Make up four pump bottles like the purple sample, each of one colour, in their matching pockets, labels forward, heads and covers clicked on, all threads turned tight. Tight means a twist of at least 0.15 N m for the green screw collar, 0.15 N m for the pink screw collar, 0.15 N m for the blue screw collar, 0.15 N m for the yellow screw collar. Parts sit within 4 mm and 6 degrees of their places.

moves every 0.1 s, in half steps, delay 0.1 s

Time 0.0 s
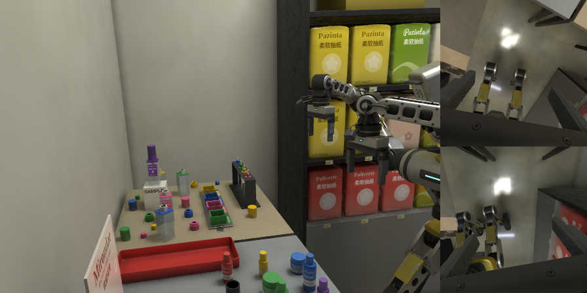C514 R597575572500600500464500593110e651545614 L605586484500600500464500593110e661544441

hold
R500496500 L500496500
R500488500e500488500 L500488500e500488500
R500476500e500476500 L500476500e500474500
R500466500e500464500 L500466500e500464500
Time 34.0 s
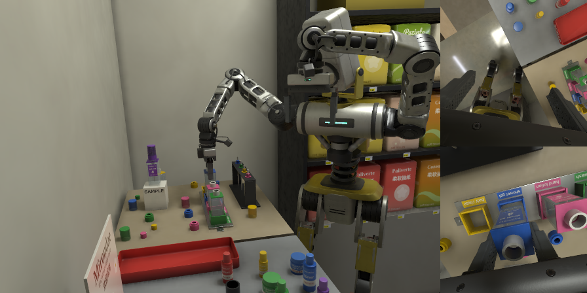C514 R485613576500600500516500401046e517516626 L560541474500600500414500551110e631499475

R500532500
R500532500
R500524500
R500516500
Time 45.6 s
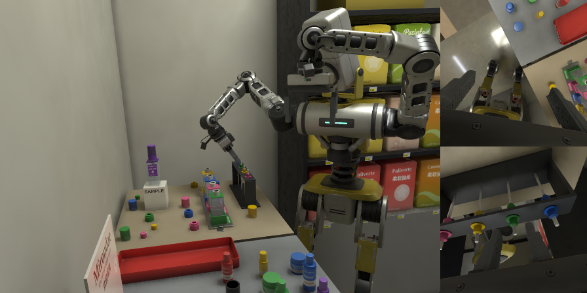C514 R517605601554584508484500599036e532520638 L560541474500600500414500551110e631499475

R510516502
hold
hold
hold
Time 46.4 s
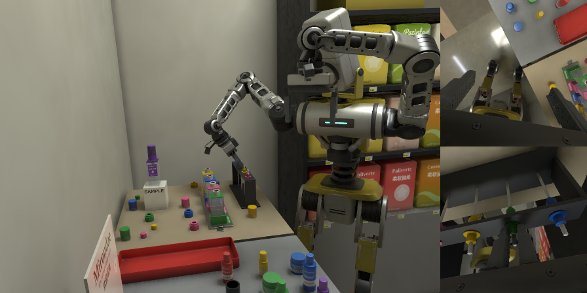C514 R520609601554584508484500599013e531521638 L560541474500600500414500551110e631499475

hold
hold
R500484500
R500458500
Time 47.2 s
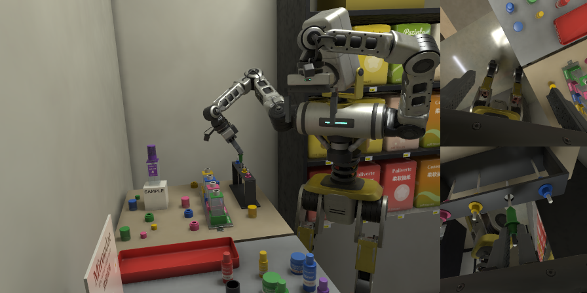C514 R520592601553584508484500599013e540518640 L560541474500600500414500551110e631499475

R493414486502502499500e511486494
R478434462502506499500e477482482
R465454437499510498500e448484473
R459470416499516498500e431488466
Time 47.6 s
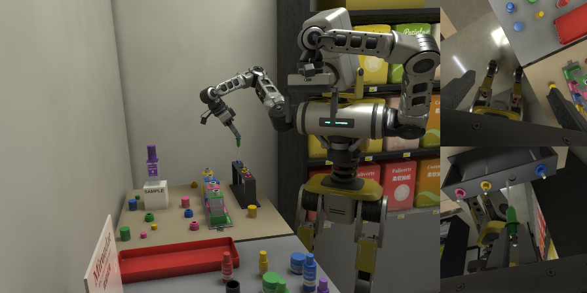C514 R517574596553584507487499599013e542515639 L560541474500600500414500551110e631499475

R459484404499522498500e424494463
R461492399500524500500e425498460
R460496397498524501500e428502456
R460500397498522501500e429508454
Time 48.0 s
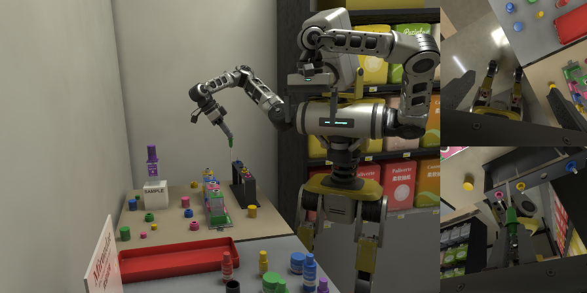C514 R508571575555584499503499600013e526513631 L560541474500600500414500551110e631499475

R461504399498522501500e431514450
R463508398498524501500e435518448
R463512398498524501500e439520444
R463516398500524500500e444516439
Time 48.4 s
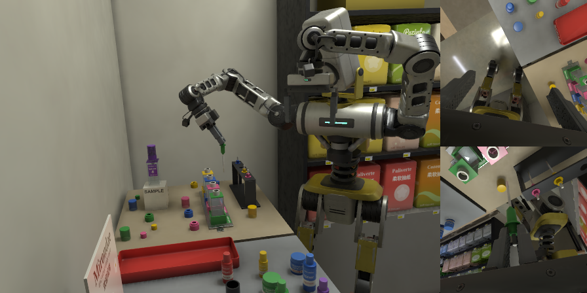C514 R500571552553584490519500598013e511516620 L560541474500600500414500551110e631499475

R467522407499522498500e454512441
R472530424498520501500e468506451
R481526449498516501500
R491512478
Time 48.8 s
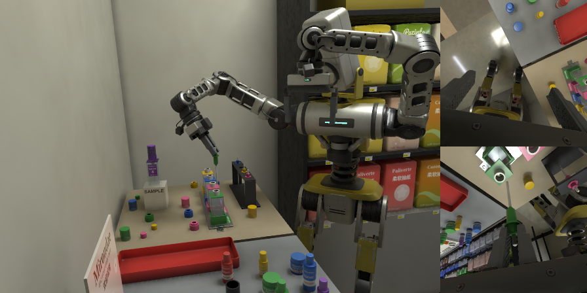C514 R494577534552584482534499594013e501518607 L560541474500600500414500551110e631499475

R497504495
hold
hold
R500520500
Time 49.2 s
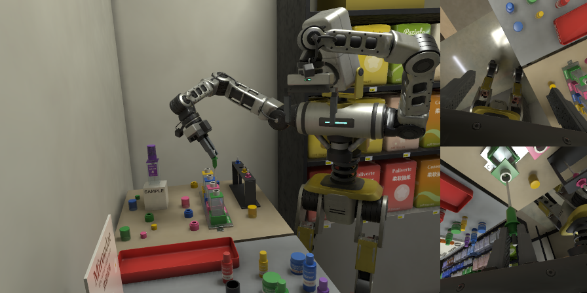C514 R493577532551584481536500593013e500519605 L560541474500600500414500551110e631499475

R501544502
R498568501500502500500
R500580500
R500578500e485526492
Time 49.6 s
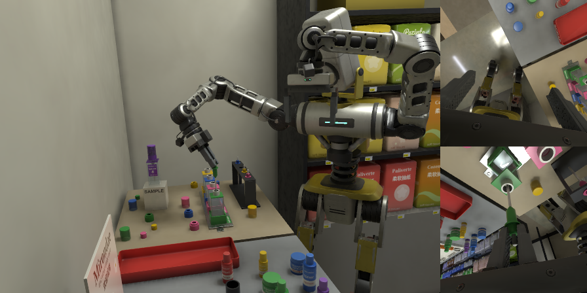C514 R493589532551584480536500593013e498523605 L560541474500600500414500551110e631499475

R500568500
R500558500
R498548501
R498536501
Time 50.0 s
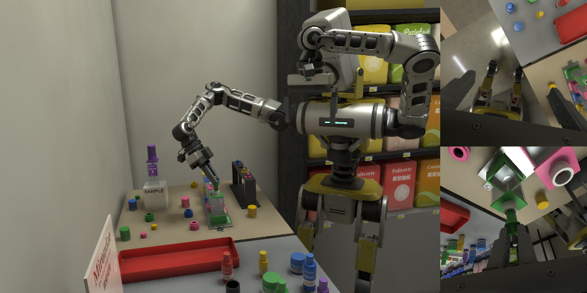C514 R493603532551584480536500593013e494528603 L560541474500600500414500551110e631499475

R500524500
R500512500
hold
R500500500
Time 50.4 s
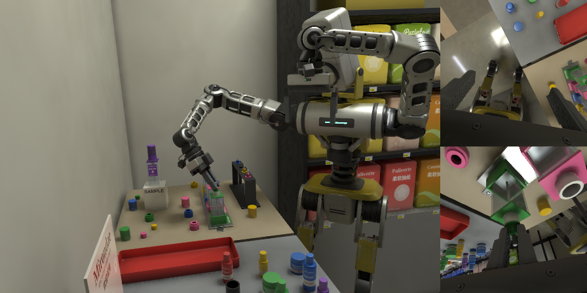C514 R493608532551584480536500593013e493531602 L560541474500600500414500551110e631499475

hold
R500500500500500500523
R500498500
R500490500
R501470502
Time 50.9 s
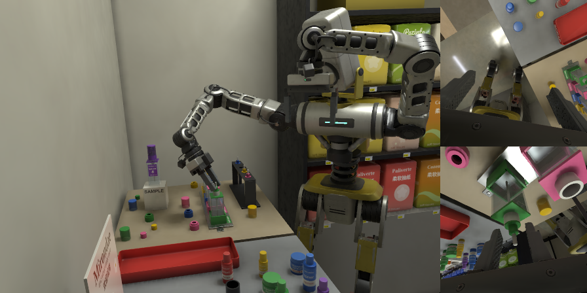C514 R493607532551584480536500593036e493531602 L560541474500600500414500551110e631499475

R503446505e515472512
R510430520e527462526
R520426539e540456542
R531452565e551456555
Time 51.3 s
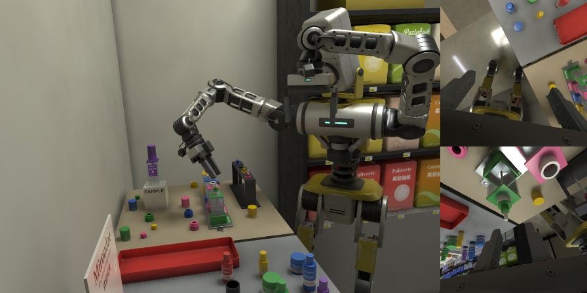C514 R494595536551584480536500593036e497526606 L560541474500600500414500551110e631499475

R543482583e562456558
R550504589e567456555
R554516591e570460547
R558522590e571464542
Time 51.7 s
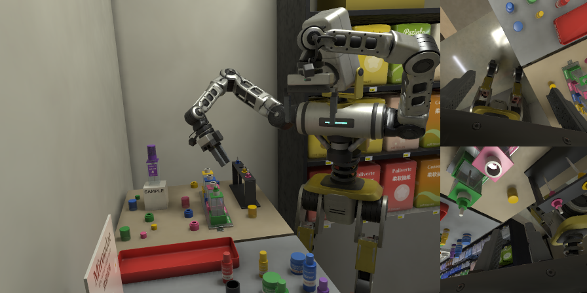C514 R504592554551584480537501593036e510516618 L560541474500600500414500551110e631499475

R561524583
R555524564503498501500
R543526541
R524518519
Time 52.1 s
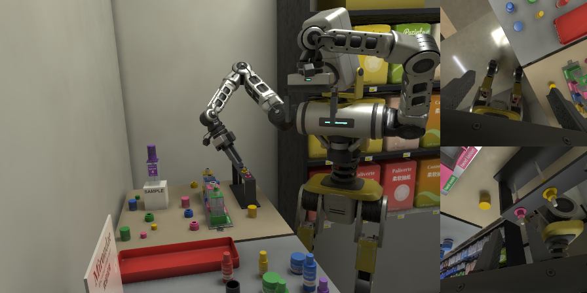C514 R516597570550584480536500593036e524510627 L560541475500600500414500551110e631499475

R508506507
hold
R500500500500500500500
R502502499
R507514496
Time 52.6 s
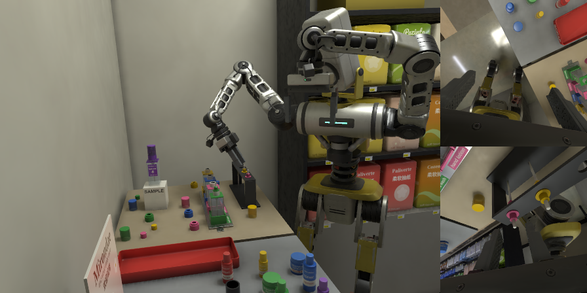C514 R519598571551584481536500593036e527509627 L560541474500600500414500551110e631499475

R517530494
R524542490
R526544489
R520532492
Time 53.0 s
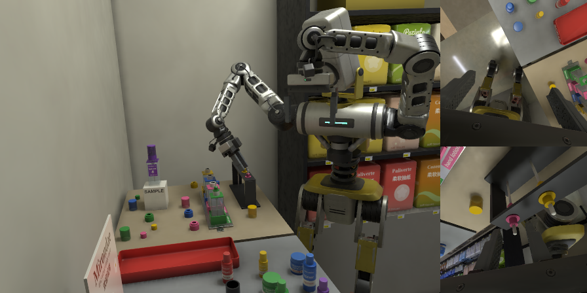C514 R522604570551584480536500593036e523511627 L560541474500600500414500551110e631499475

R512518496
hold
hold
hold
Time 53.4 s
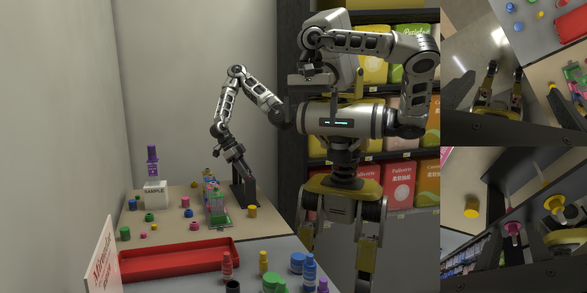C514 R525609569551584480536500593036e520512626 L560541474500600500414500551110e631499475

R500500500500500500473
hold
R500498500
hold
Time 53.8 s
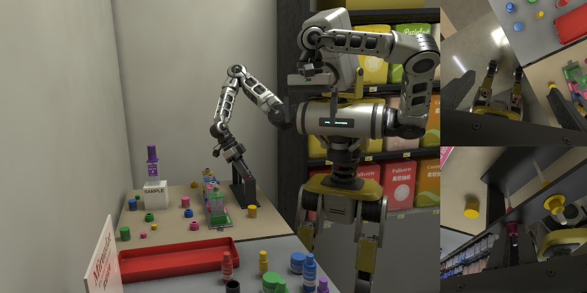C514 R525609569551584481536500593013e520512626 L560541474500600500414500551110e631499475

hold
hold
R500486500
R500460500
R500434500
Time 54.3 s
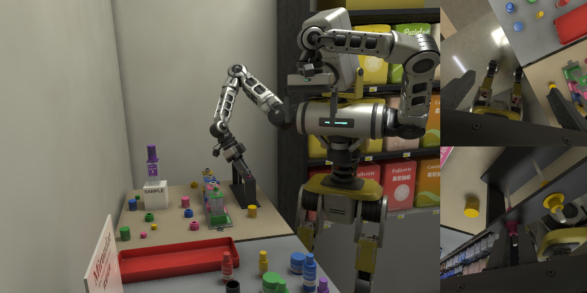C514 R525608569551584481536500593013e521512626 L560541474500600500414500551110e631499475

R502410499e561486527
R502398499e561514545
R500400500e544538549
R486416494e504554538
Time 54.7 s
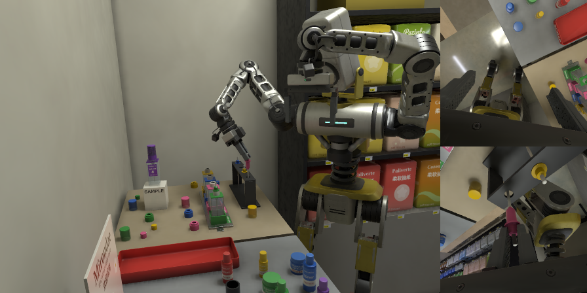C514 R525589569550584481536500593013e534510632 L560541474500600500414500551110e631499475

R458438479e455560517
R432460465e423546490
R413478457
R404490458e416516451
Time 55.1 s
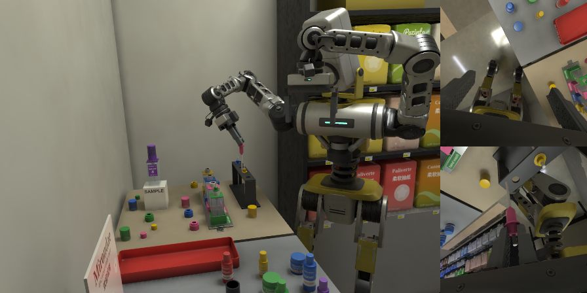C514 R517575565551584481536500593013e527520636 L560541475500600500414500551110e631499475

R400498459e423518447
R407510465e430530453
R425524473e445534463
R451528485
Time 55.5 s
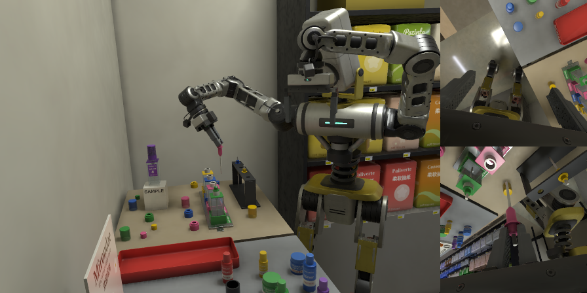C514 R496574556551584481536500593013e510526625 L560541474500600500414500551110e631499475

R478516493
hold
hold
hold
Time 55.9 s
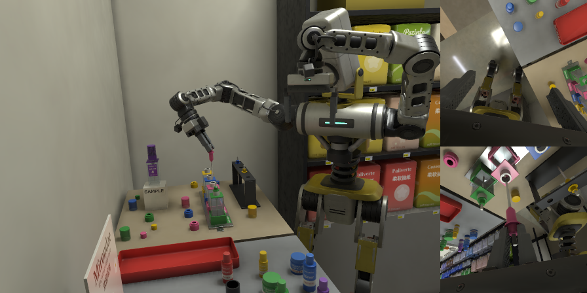C514 R489577554551584481536500593013e505529622 L560541474500600500414500551110e631499475

R500520500
R500544500
R500566500
R500580500
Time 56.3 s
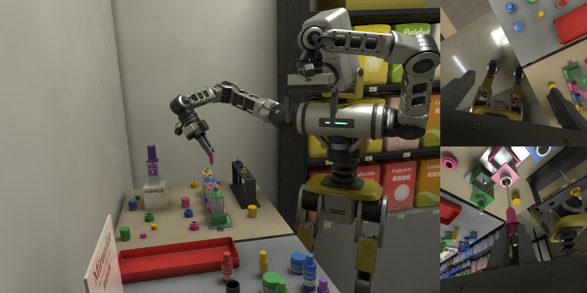C514 R489582554551584481536500593013e505530622 L560541474500600500414500551110e631499475

R500578500
R500568500
R500558500
R501548502
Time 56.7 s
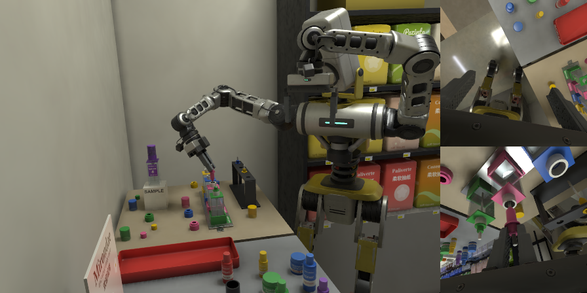C514 R489599554551584480536500593013e502534621 L560541474500600500414500551110e631499475

R500536500
R500524500
R500512500
hold
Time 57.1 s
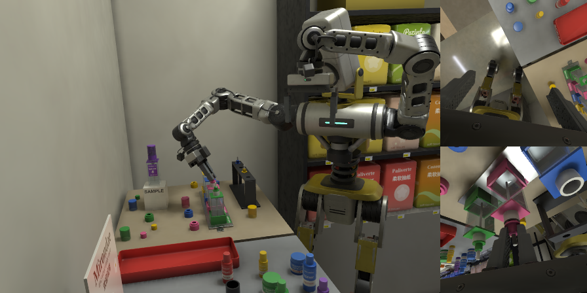C514 R489607554551584481536500593013e501536620 L560541474500600500414500551110e631499475

R500500500
hold
R500500500500500500523
R500498500
R500492500
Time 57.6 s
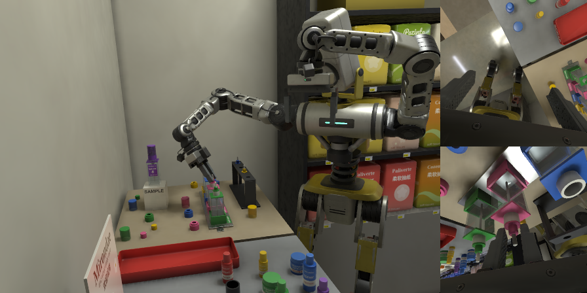C514 R489608554551584480536500593035e501536620 L560541474500600500414500551110e631499475

R500472500
R500452504
R501434520499496498500
R501430538498492496500
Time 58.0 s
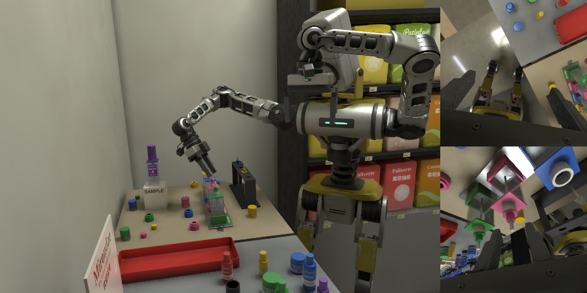C514 R489600555551584481536500593036e502534621 L560541474500600500414500551110e631499475

R504450565497488495500
R507476588498486492500
R512496597498486492500
R517508599499486494500
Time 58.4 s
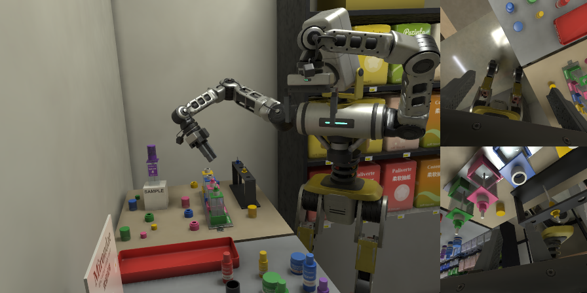C514 R491591571556581484527500596036e510527626 L560541474500600500414500551110e631499475

R522514599499486494500
R524514598501486493500
R527514596501486493500
R532512596499486494500
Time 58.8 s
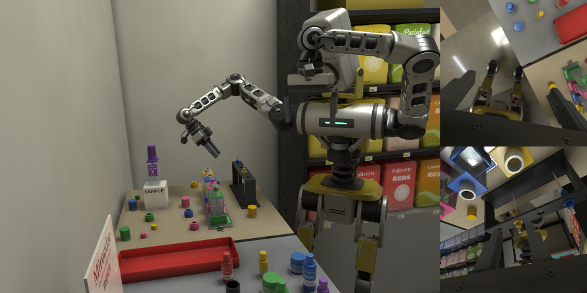C514 R495594593561578489517500599036e518522631 L560541474500600500414500551110e631499475

R537510593499486494500
R541508589501486493500e532482510
R541514571501486493500
R535518550501486493500
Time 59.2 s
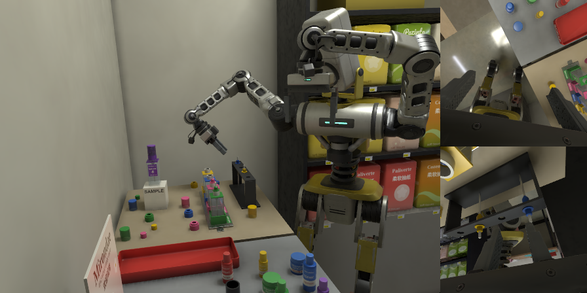C514 R504596613566575495507500600036e526519635 L560541475500600500414500551110e631499475

R520514526
hold
hold
hold
R500500500500498500500
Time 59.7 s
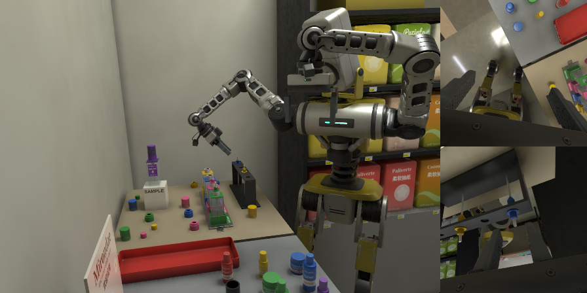C514 R508598617568573498502500600036e528519635 L560541474500600500414500551110e631499475

R503502501
R513514500
R526530498
R536542500
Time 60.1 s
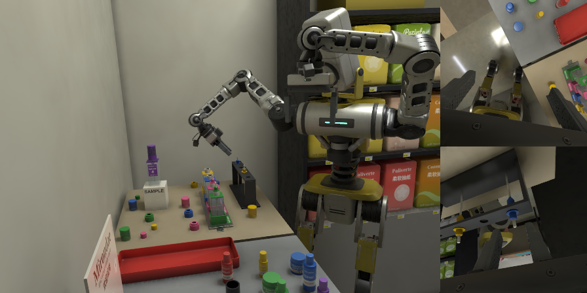C514 R509600618568573499501500600036e528519636 L560541474500600500414500551110e631499475

R540544499
R529530499
R515514499
R506506499
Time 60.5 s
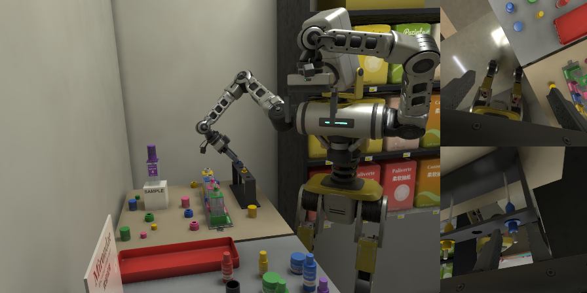C514 R516608617568573499501500600036e529520637 L560541474500600500414500551110e631499475

hold
hold
R498500501500500500473
hold
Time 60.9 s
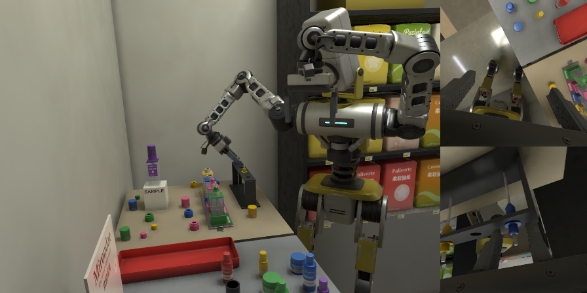C514 R517609617568573499501500600036e529520637 L560541474500600500414500551110e631499475

hold
hold
R500498500
R500498500500500500496
R500494500500500500504
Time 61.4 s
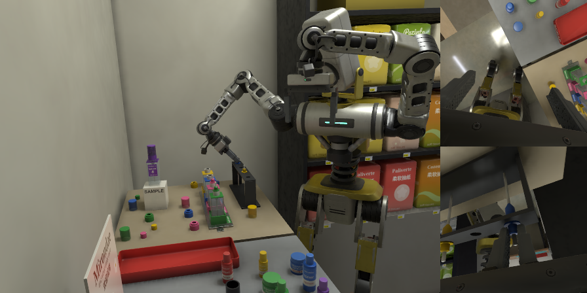C514 R517609617568573499501500600013e529520637 L560541474500600500414500551110e631499475

R500470500
R502440499
R502414499
R500398500
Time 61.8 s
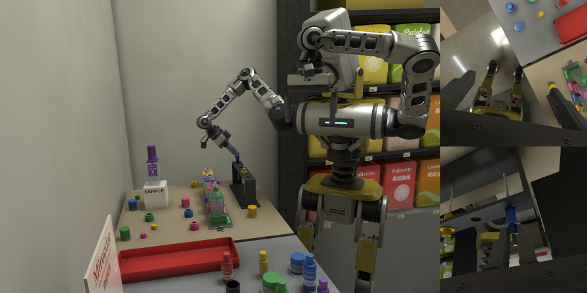C514 R517599617568573499501500600013e533516637 L560541474500600500414500551110e631499475

R500400500
R495414494e533502512
R475438473499508498500e499522516
R451464449499518498500
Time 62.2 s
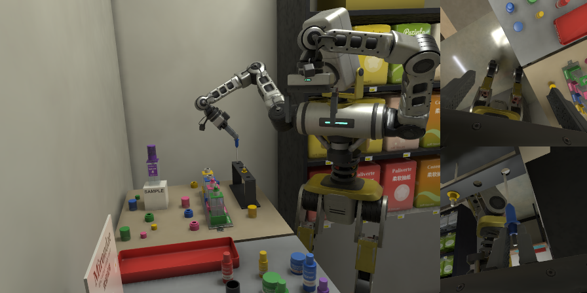C514 R516579616568574498502500600013e543511637 L561541474500600500414500551110e631499475

R434484428501526497500
R428492418500532500500
R430496412500534500500
R432498411498534501500e441510472
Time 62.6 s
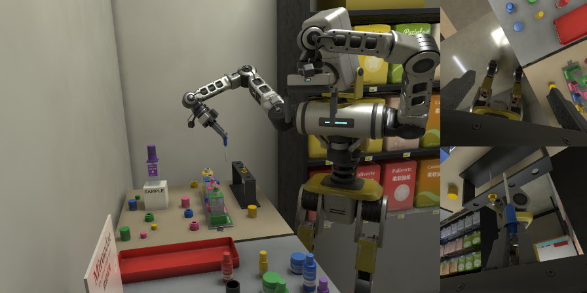C514 R502575600567573485522500597013e531514634 L560541474500600500414500551110e631499475

R434496408498532501500e444510470
R440498410500528500500e447516471
R457510425500516500500e456518476
R474518450
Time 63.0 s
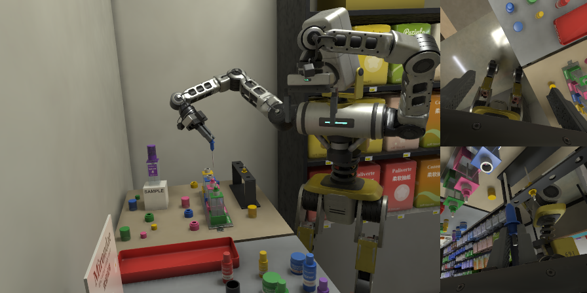C514 R488575580562573471542499591013e518517628 L560541474500600500414500551110e631499475

R487514475
hold
hold
hold
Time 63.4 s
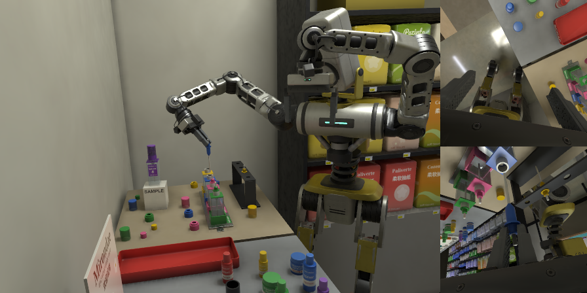C514 R486577576562573471543500590013e514519625 L560541474500600500414500551110e631499475

R500520500
R500544500499500503500
R500566500
R500580500
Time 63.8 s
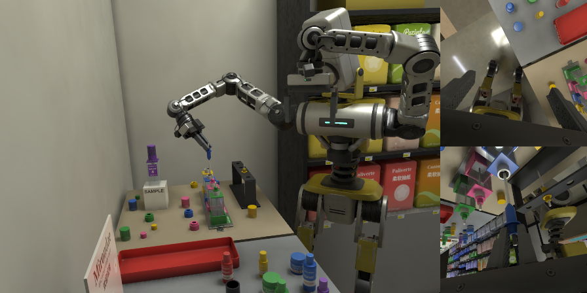C514 R486583576561573470543501590013e513521625 L560541474500600500414500551110e631499475

R500580500
R498570501
R500556500
R500548500
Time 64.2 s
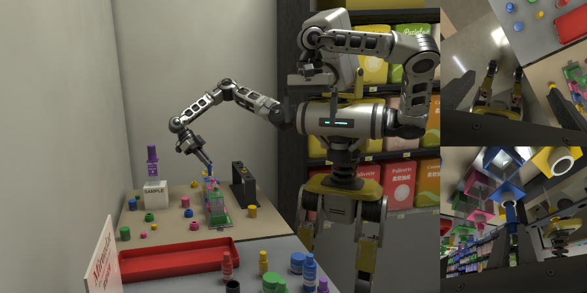C514 R486600576561573470543501590013e509527625 L560541474500600500414500551110e631499475

R500536500
R500524500
R501512502
hold
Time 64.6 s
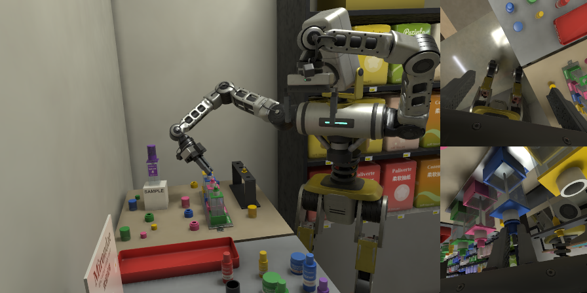C514 R486607576561573470543501590013e506530624 L560541474500600500414500551110e631499475

hold
R500496500500500500523
R500492500
R500474500
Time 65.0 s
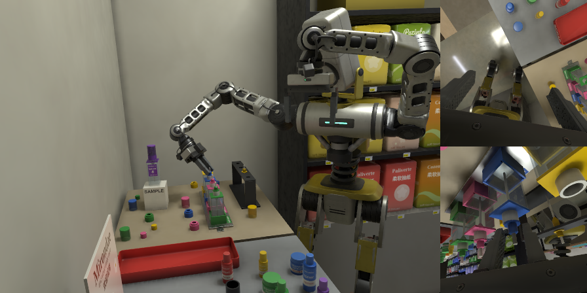C514 R486607576561574470543501590036e506530624 L560541474500600500414500551110e631499475

R504454500501498502500
R522442502503490505500
R541440506504482507500
R566458515505478509500e549446513
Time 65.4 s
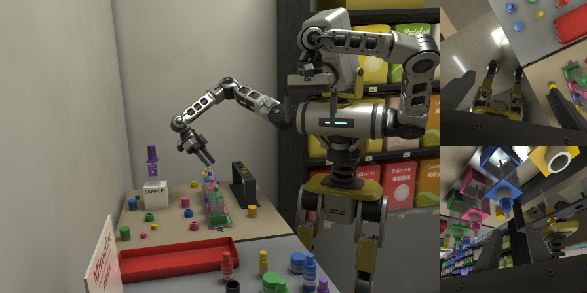C514 R489596576560576474538501592036e510525625 L560541474500600500414500551110e631499475

R584482524503478510500
R592498534503476510500
R586510539503476510500
R566526531503478510500
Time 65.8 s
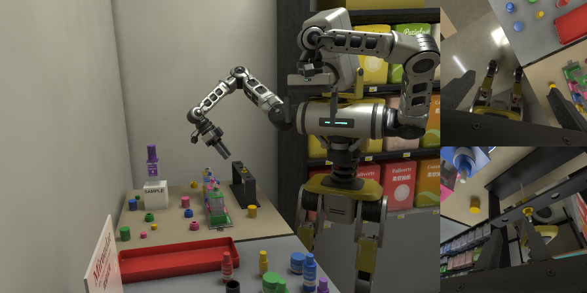C514 R508593582557581487521501598036e523514629 L560541474500600500414500551110e631499475

R541536519502482508500
R518524509500490504500
R505508502501496502500
hold
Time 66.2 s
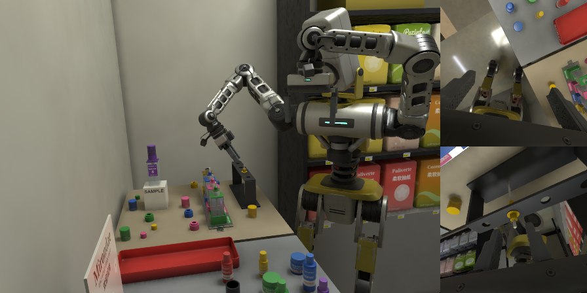C514 R516598586554584494511501599036e529512631 L560541474500600500414500551110e631499475

R500500500
R500502500
R509516500
R520530499
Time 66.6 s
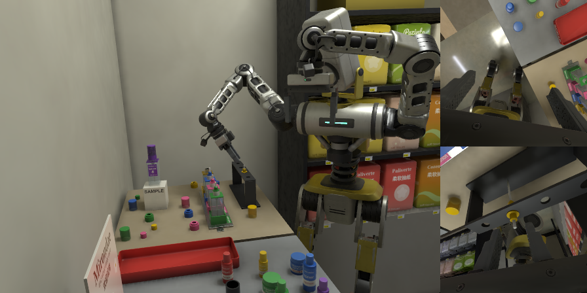C514 R516599586554584494510500599036e529512631 L560541474500600500414500551110e631499475

R526540498
R528544497
R521532496
R510516497
